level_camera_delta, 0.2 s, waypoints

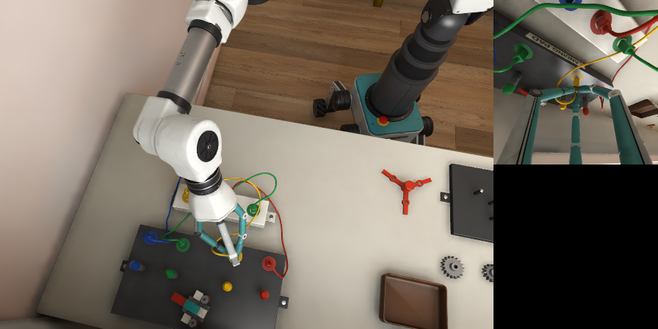R -36 695 84, 19 87 -46, 96 -25 -8, 7, tips 0 -8 200, 9 6 200, -9 6 199. Base. Camera 1556, -1 93 38, 100 1 0

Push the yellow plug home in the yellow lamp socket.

R504506501500500500495t500500499i500500499m506496500 B500500500
